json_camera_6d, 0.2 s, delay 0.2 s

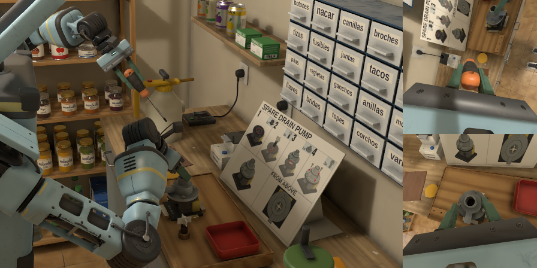R -63 109 1457, 43 53 73, 70 32 -64, 55. L -205 -164 1609, 59 77 22, -78 62 -7, 32. Base. Camera 877, 3 -91 -42
{"right": {"position": [-0.063, 0.109, 1.457], "rotation": [0.569, -0.790, 0.229, 0.698, 0.317, -0.642], "gripper": 0.055}, "left": {"position": [-0.205, -0.164, 1.609], "rotation": [0.185, 0.132, -0.974, -0.783, 0.618, -0.065], "gripper": 0.032}, "base": [0.000, 0.000, 0.000]}

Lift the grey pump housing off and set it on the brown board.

{"right": {"position": [-0.056, 0.119, 1.470], "rotation": [0.564, -0.792, 0.233, 0.704, 0.314, -0.637], "gripper": 0.055}, "left": {"position": [-0.205, -0.164, 1.609], "rotation": [0.185, 0.131, -0.974, -0.783, 0.619, -0.065], "gripper": 0.000}, "base": [0.000, 0.000, 0.000]}
